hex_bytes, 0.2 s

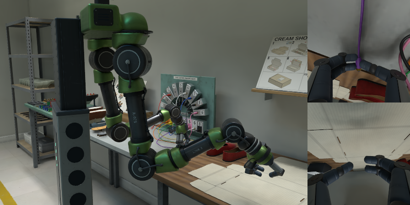R 412 440 980, 42 81 41, -70 0 72, 23, tips 0 -20 130, 12 20 130, -12 20 130. L 179 545 1586, 15 95 -29, 57 15 81, 4, tips 0 10 126, 12 -11 131, -12 -11 131. Base. Camera 564, 0 17 99, 100 1 0

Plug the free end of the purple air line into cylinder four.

800800800800800800D1880080080080080080080080080089B76A66A78181E74AFFF80081F8358007E98128007E1819800800800
